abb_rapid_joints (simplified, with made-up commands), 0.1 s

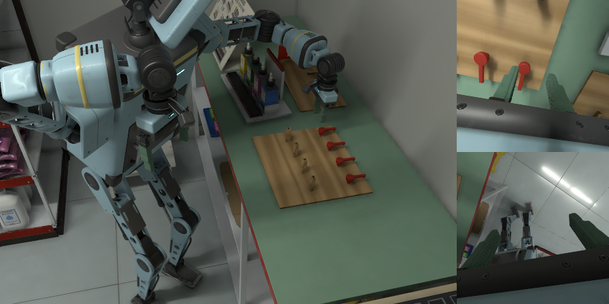R joints 1 137 46 113 -42 88 -131, 357 -244 429, 0 0 -100, 0 -100 0, 110. L joints 74 75 -62 97 84 -87 -113, 431 483 99, -4 -4 -100, -73 68 0, 45. Torso joints 467. Base. Camera 888 -787 1091, -42 62 -67, 83 56 0
T_ROB_R: MoveAbsJ [1.0,136.8,46.4,113.4,-42.2,87.9,-130.8], v10, fine, tool0;
T_ROB_R: g_MoveTo 110.0;
T_ROB_L: MoveAbsJ [73.9,75.1,-61.5,96.7,83.8,-86.9,-113.3], v10, fine, tool0;
T_ROB_L: g_MoveTo 45.1;
Set_torso [466.7];
Set_base [0.0,0.0,0.0];

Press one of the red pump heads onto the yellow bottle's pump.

T_ROB_R: MoveAbsJ [1.0,136.7,46.4,113.5,-42.2,87.8,-130.7], v10, fine, tool0;
T_ROB_L: MoveAbsJ [75.0,71.5,-65.0,92.2,81.7,-84.1,-114.5], v300, fine, tool0;
